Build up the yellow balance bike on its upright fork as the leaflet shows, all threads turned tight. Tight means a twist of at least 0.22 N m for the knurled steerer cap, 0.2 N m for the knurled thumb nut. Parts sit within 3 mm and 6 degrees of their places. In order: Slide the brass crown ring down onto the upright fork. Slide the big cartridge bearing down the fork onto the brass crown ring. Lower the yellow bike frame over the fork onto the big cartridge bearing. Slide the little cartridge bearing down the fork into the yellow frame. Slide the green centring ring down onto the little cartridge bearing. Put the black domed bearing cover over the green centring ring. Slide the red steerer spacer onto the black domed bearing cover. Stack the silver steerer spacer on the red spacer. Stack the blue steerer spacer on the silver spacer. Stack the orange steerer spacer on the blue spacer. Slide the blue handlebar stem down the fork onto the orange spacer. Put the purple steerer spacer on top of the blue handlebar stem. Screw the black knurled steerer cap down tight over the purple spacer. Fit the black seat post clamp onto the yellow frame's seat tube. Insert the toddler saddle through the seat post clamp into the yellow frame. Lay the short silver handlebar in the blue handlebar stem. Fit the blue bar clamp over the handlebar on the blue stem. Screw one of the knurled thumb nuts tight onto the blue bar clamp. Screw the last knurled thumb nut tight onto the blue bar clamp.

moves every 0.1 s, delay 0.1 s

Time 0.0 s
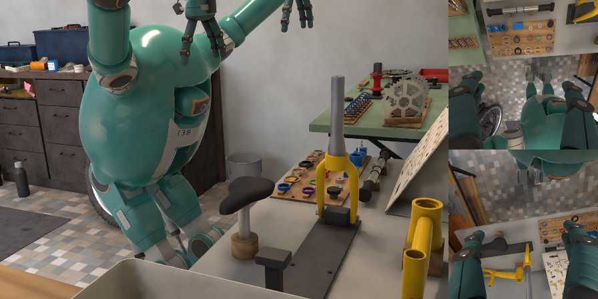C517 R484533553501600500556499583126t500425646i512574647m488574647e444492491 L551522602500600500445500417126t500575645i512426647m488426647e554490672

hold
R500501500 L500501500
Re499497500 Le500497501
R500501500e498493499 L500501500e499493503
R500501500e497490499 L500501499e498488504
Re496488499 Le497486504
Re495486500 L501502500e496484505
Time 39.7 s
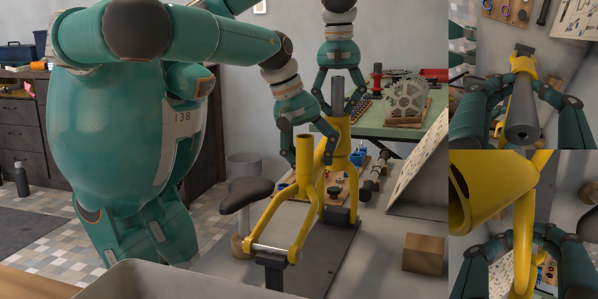C517 R541579471536593503415531543026t500478645i512522645m488521645e469510416 L559562505501600499597499475025t500522644i512480645m488480645e553477574

Lt500501501i500497501m500498501
L499512500t500499500i500499501m500500501
L500504501t500501501i500498501m500498501
L500494504t500505501i500494501m500495501
L502485514t500508501i500492501m500492501
L505479523t500508501i500493501
L506483527t500505500e495489527
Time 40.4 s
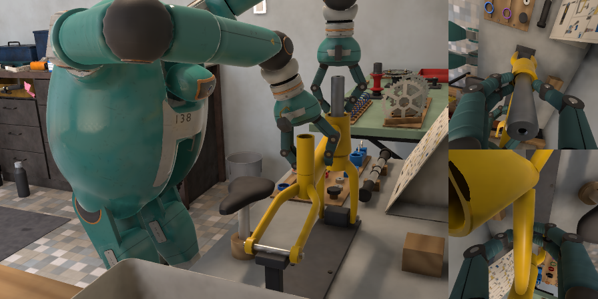C517 R541579471536593504415531543026t500478645i512522645m488521645e469510415 L559561506500600501597500474030t500524645i512477646m488477646e553476577

L505490524
L503495514i500499500
Lm500499500
hold
L500501500
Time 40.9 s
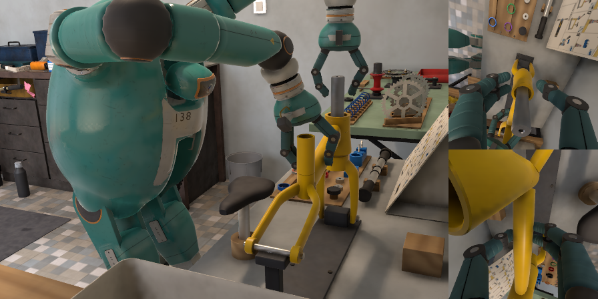C517 R541579471536593503415531543026t500478645i512522645m488521645e469510416 L562554517500600500597500475042t500530645i512471647m488472647e552473587

hold
hold
hold
L500501501
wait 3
Lt500502501i500498501m500498501
Lt500512504i500489503m500488503
Lt500525504i500473503m500475503
Lt500536501i500464500m500462500
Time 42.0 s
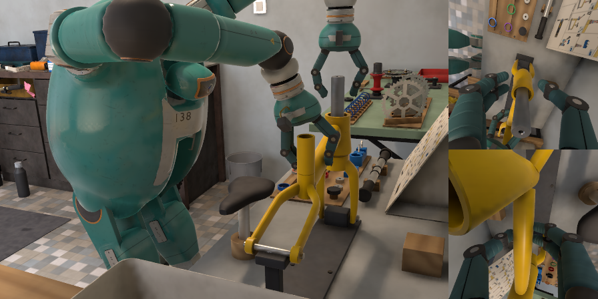C517 R541579471536593503415531543026t500478645i512522645m488521645e469510416 L562554517500600500597500475048t500533647i512468648m488468648e552473587

Lt500533497i500466497
Lm500477496
Lt500511497
hold
Lt500502499
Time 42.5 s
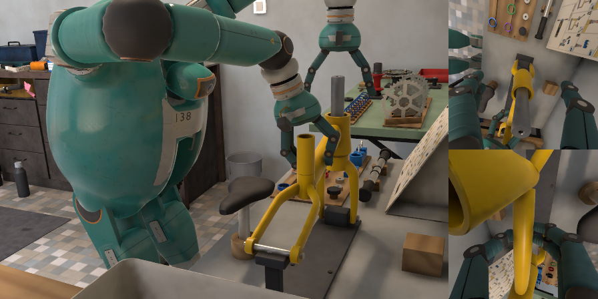C517 R541579471536593503415531543026t500478645i512522645m488521645e469510416 L562554517500600500597500475126t500574646i512427647m488427647e552473587

R500501500t500517494i500484494m500484494 L500503505t500492500i500507500m500508500
Rt500502500i500498500m500498500 L500508514500501500500t500488500i500511500m500512500
Rt500499500i500501500m500501500 L500515525500502500500t500489500i500511500m500512500
Rt500498500i500502500m500502500 L500521536500502500500t500491499i500510499m500511499
Rt500497500i500503500m500503500 L501524543500502500500t500493499i500510499m500511499
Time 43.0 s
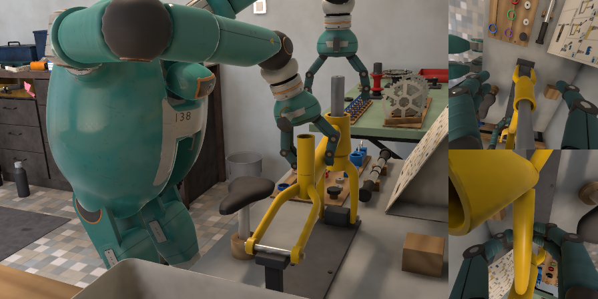C517 R541579471536593503415531543030t500476645i512524646m488522646e469510416 L563559525500600500596500473108t500563646i512438647m488439647e553474592

Rt500492500i500507500m500507500 L501526546500503500500t500494500i500510500m500512500
R500500500t500485500i500514501m500515501 L500527547500503500500t500494500i500511500m500513500e494510538
Rt500487500i500511501m500513501 L500527547500502500500t500493500i500512498m500513495
R498496500t500492500 L500527547500503500500t500492500i500511495m500512491
R495488500i500503500 L500528547500503500500t500492500i500512488m500513485
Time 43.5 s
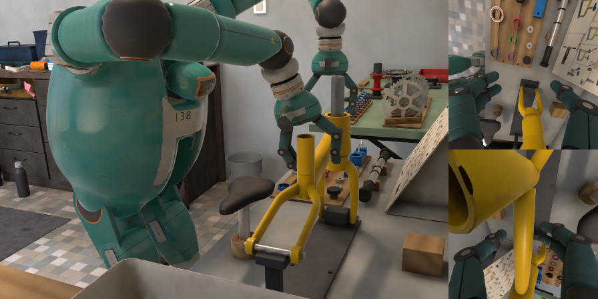C517 R541578471536593504415531543057t500462645i512536647m488536647e469509416 L564574550500600500595500468080t500553646i512455646m488458644e551480614

R492478499500501500500t500501500i500501500m500500499 L500527547500503500500t500491498i500512486m500510489
R490472498t500501500m500499500 L500527547500503500500t500491494i500509489m500504493
R487468497502503502500 L501527547500502500500t500491491i500503495m500502498e482520536
R483461495507508504500 L501528547500502500500t500490487i500502498e480521535
R478459493511512506500 L501527546500503499500t500491493i500500499m500502499
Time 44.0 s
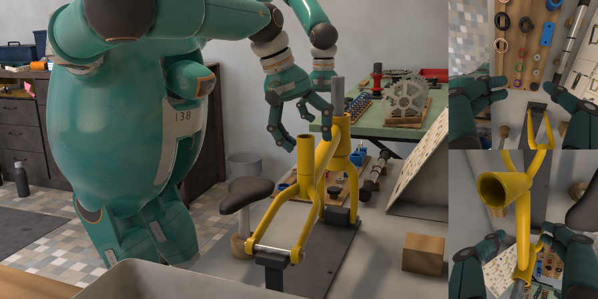C517 R535564470534594505416528547058t500462645i512537647m488537647e464503414 L565589577499600500593500463053t500539639i512469631m488469631e544491635

R472460491512513507500 L501527546500503499500t500497502i500503499m500504499
R467465490513514507500e462483489 L500528547500503500500t500502503i500501500m500500499
R465471489513513506500m500501500 L500527547500503500500t500499495m500499500
R467478490511511505500 L501527547t500497493i500499500
R475486493508508503500 L501528547500502499500t500499498i500501500m500501500
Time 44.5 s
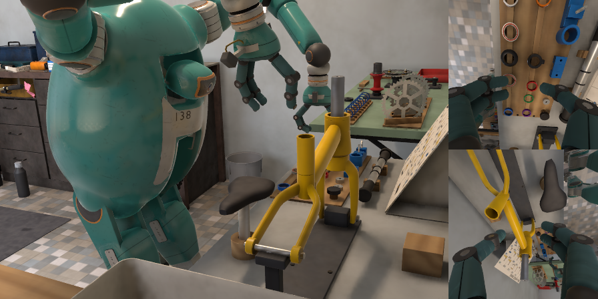C517 R518545466528594520429506570058t500462645i512537647m488537647e445493409 L566604603500600500591500458046t500533633i512471631m488471630e534497648

R485492496505505502500 L501529544500503499500t500501500i500499500m500500501
R494496498 L501530538t500501500i500501500m500501500e500509503
L501529527501501500500t500497498i500502499m500502499e506511499
L500526515t500495498i500504499m500504499
L501518504t500500499i500499500m500499500
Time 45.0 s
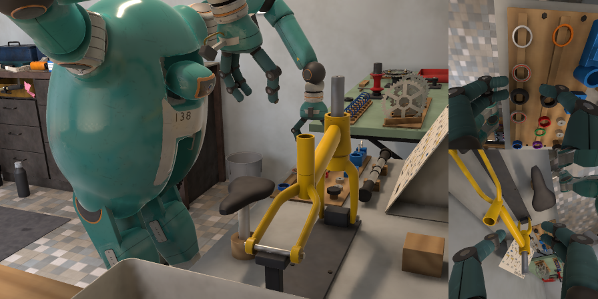C517 R512542465527593524434500575058t500462645i512537647m488537647e435493408 L567620623500600500589500455043t500532630i512472630m488472630e532501651

L500509501500500500500t500500499
L500502500t500501500
hold
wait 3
L500499499
hold
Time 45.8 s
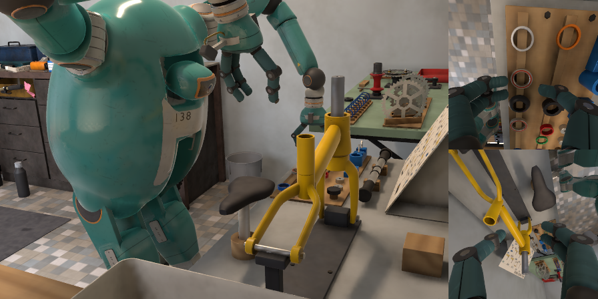C517 R512542465527593524434500575058t500462645i512537647m488537647e435493408 L567624623500600500589500454044t500531630i512470630m488470630e535503649

hold
hold
L499506500
L498513501
L499516501
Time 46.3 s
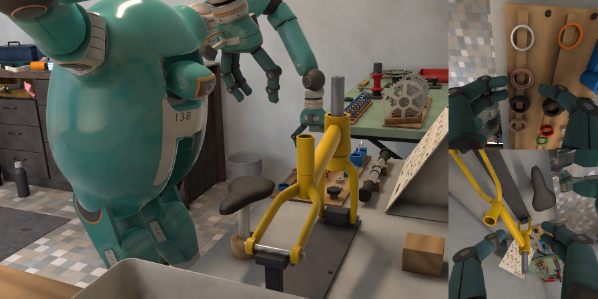C517 R512542465527593524434500575058t500462645i512537647m488537647e435493408 L567625623500600500589500454044t500531630i512470630m488470630e535504649

L500514500
L499512500
L499511499
L500507500
hold
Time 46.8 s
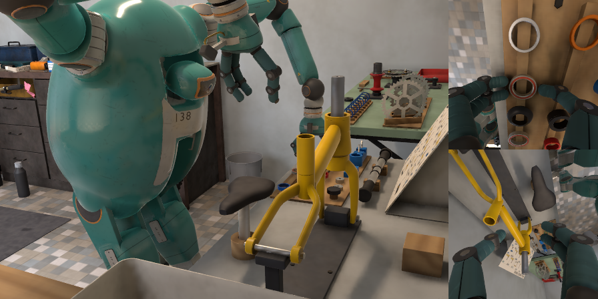C517 R512542465527593524434500575058t500462645i512537647m488537647e435493408 L566633623500600500589500454044t500531630i512470630m488470630e539508646

hold
Lt500494499i500504500m500504500
Lt500493500i500505500m500505500
hold
Lt500502500i500501500m500501500
Lt500498498i500503499m500503499
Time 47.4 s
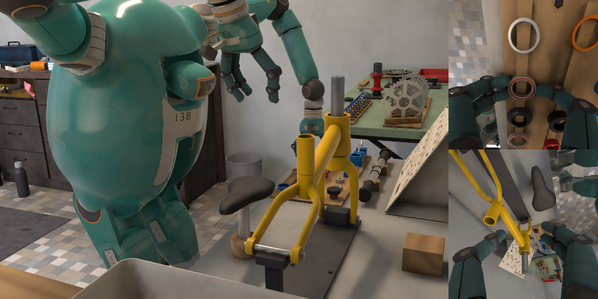C517 R512542465527593524434500575058t500462645i512537647m488537647e435493408 L567633623500600500589500454036t500526630i512473631m488473631e540508645

Lt500493496i500507497m500506497
Lt500488495i500509497m500509497
Lt500490496i500508497
Lt500490496i500509497m500509497
Lt500490496
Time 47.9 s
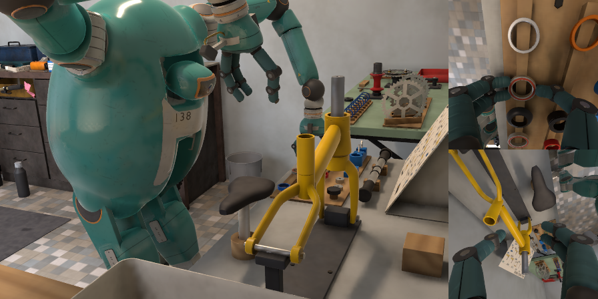C517 R512542465527593524434500575058t500462645i512537647m488537647e435493408 L567633623500600500589500454033t500525628i512475630m488475630e540508646

hold
L500498500
L500488500
L500477498
L499468489
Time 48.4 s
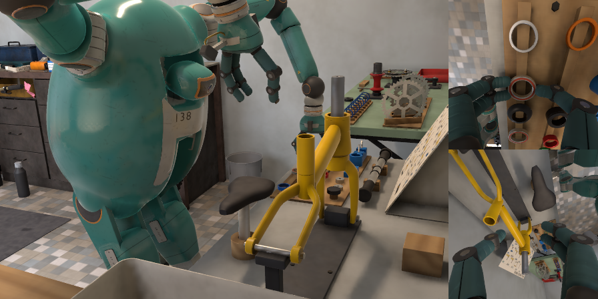C517 R512542465527593524434500575058t500462645i512537647m488537647e435493408 L567629623500600500589500454033t500525629i512475630m488475630e538507647

L499463478
L499462467500501500500
L499463459
L499464457
L499464457
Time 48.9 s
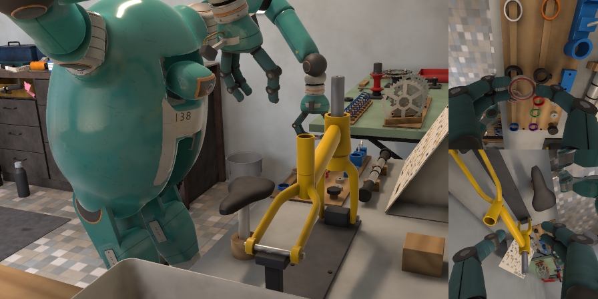C517 R512542465527593524434500575058t500462645i512537647m488537647e435493408 L566609607500600500589500454033t500525629i512475630m488475630e532500650

L498465457
L498465456
L499465456e516492483
L499464456
L499464456
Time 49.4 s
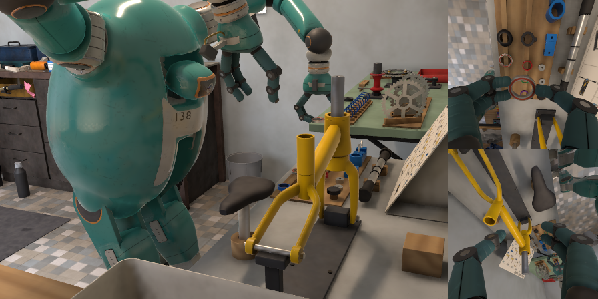C517 R512542465527593524434500575058t500462645i512537647m488537647e435493408 L564589583501600500589499454033t500525629i512475630m488475630e537497645

L499465457
L499464457
L499464456
L499464456
L499465456e517485463
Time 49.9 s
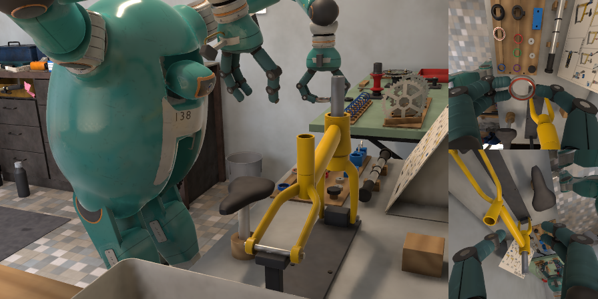C517 R512542465527593524434500575058t500462645i512537647m488537647e435492408 L563569558500600500589500454033t500525629i512475630m488475630e547492631

L499465457e514483462
L499464457500500500500e511482462
L499464456
L499465456
L499469454
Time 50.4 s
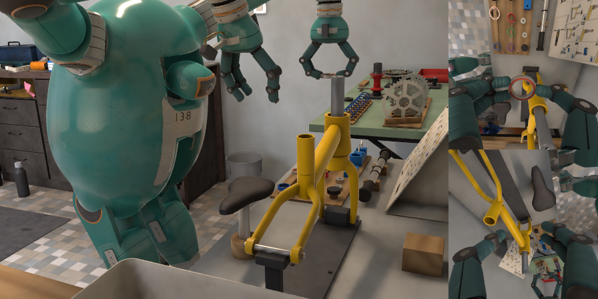C517 R512542465527593524434500575058t500462645i512537647m488537647e435493408 L561549534500600500589500454033t500525629i512475630m488475630e553482610

L499475452
L499484450
L499494451500500500500
L500505464
L500510480
